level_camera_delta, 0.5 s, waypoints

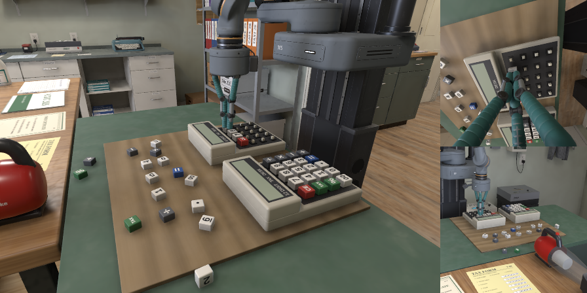R 23 262 699, 0 100 -1, 58 1 81, 2. Camera 328, 0 43 90, 100 0 0

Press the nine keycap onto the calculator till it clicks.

R499510505500500500498
